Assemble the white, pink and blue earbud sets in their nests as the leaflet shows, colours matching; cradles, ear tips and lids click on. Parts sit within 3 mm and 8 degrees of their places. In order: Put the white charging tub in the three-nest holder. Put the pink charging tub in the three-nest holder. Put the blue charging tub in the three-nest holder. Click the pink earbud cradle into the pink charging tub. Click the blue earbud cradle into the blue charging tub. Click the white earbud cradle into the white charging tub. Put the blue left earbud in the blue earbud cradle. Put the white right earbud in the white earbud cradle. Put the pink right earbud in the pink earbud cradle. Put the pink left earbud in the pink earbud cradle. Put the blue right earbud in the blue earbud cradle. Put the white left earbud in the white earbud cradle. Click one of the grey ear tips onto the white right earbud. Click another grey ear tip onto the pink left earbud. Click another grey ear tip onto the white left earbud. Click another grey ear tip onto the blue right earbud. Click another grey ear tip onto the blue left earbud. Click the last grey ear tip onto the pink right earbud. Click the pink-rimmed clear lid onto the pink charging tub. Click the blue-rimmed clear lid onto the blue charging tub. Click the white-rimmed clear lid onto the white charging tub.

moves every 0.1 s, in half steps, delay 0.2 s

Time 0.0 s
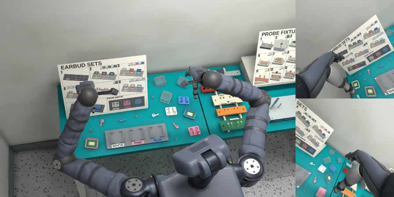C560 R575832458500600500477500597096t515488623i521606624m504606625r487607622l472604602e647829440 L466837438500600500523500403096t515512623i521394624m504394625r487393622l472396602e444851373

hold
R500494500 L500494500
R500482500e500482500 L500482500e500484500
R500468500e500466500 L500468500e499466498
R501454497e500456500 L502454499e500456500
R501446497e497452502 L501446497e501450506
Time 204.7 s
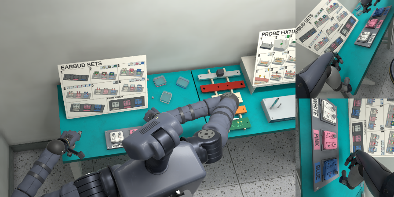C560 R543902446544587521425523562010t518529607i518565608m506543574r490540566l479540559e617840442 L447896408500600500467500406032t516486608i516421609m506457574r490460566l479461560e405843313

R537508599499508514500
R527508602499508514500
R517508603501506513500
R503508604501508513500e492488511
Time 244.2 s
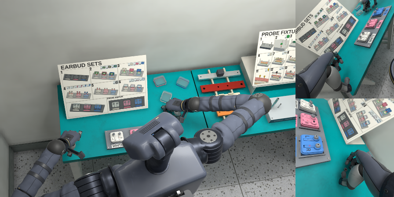C560 R562915463495600493417500556013t517527606i517566608m507544574r490541566l478539559e641817431 L447896408500600500467500406032t516486608i516421609m506457574r490460566l479461560e405843313

R502500503490502506500e480476522
R503502505491502505500
R501502502490500506500
R503500498488500507500
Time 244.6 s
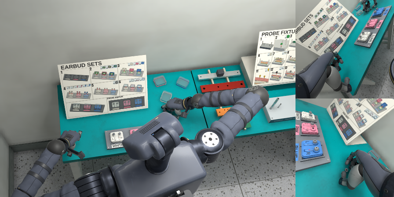C560 R561915464488598483417500556013t517527606i517566608m507544574r490541566l478539559e638813434 L447896408500600500467500406032t516486608i516421609m506457574r490460566l479461560e405843313

R502498499489500509500
R500500500487500510500
R500502500480500513500
R500500500477500515500
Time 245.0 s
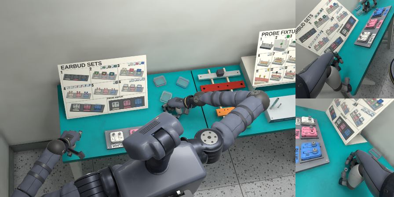C560 R561915463483595474417500556013t517527606i517566608m507544574r490541566l478539559e641819431 L447896408500600500467500406032t516486608i516421609m506457574r490460566l479461560e405843313

R500500500480500513500
R498500501485500511500
hold
hold
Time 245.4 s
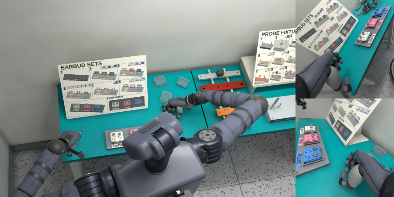C560 R561915463474588460417501556013t517527606i517566608m507544574r490541566l478539559e640824430 L447896408500600500467500406032t516486608i516421609m506457574r490460566l479461560e405843313

hold
hold
hold
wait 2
R505500504502500499500
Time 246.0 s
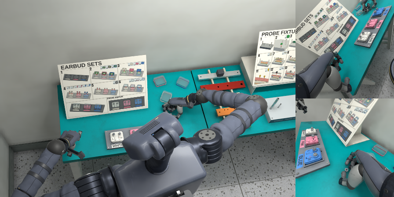C560 R561915463472587459417500556013t517527606i517566608m507544574r490541566l478539559e640824430 L447896408500600500467500406032t516486608i516421609m506457574r490460566l479461560e405843313

R509502509505500497500
R507504508
R505506504502500499500
R501506502
R500504500
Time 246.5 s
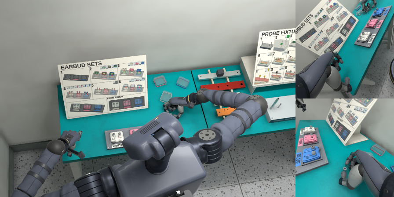C560 R562916464474588461417500556013t517527606i517566608m507544574r490541566l478539559e640824430 L447896408500600500467500406032t516486608i516421609m506457574r490460566l479461560e405843313

hold
hold
Rt500505500i500495500
R502500499
hold
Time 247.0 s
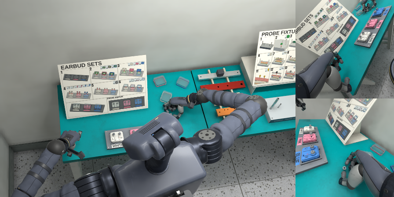C560 R562916464474588461417500556013t517527606i517566607m507544574r490541566l478539559e640824430 L447896408500600500467500406032t516486608i516421609m506457574r490460566l479461560e405843313

Ri500495500
Rt500501500
Rt500502500i500496500
Rt500503500
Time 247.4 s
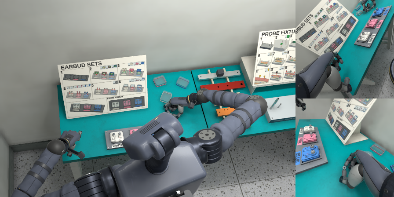C560 R562916464474588461417500556005t517532606i518560608m507544574r490541566l478539559e640824430 L447896408500600500467500406032t516486608i516421609m506457574r490460566l479461560e405843313

Rt500504500i500498500
Rt500499500
Ri500499499m500500499r500500499l501500499
R499500498m500500498r500500498
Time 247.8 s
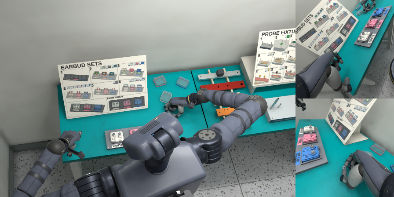C560 R562916464474588461417500556002t517534606i518558608m507544574r490541566l478539559e640824430 L447896408500600500467500406032t516486608i516421609m506457574r490460566l479461560e405843313

Rt500501499i500498499l501500498
Ri500499500
Rr500500499l500500499
Rt500501500m500500499
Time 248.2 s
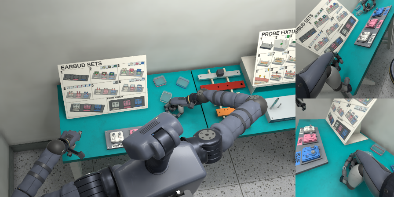C560 R562916464474588461417500556002t517533606i518557608m507544572r490541564l479539558e640824430 L447896408500600500467500406032t516486608i516421609m506457574r490460566l479461560e405843313

hold
hold
R500498500503500498500
R500496500508500493500
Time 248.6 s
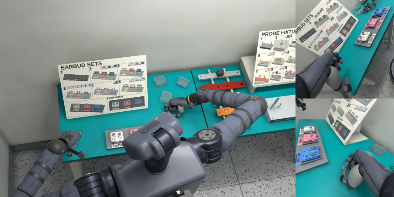C560 R562916464474588461417500556002t517534606i518557608m507544571r490541563l479539557e640824430 L447896408500600500467500406032t516486608i516421609m506457574r490460566l479461560e405843313

R500496500519500485500
R500496500529500479500
R498496501527500483500
R498496501519500489500e489464518
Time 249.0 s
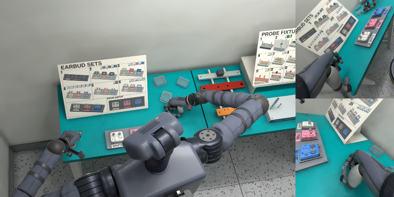C560 R563916464483595473417501556002t517534606i518557608m507544571r490541563l479539557e641820430 L447896408500600500467500406032t516486608i516421609m506457574r490460566l479461560e405843313

R500498500512500493500
R503500501511500491500e495484507
R502500499511500491500
R498498497510500494500e500498500
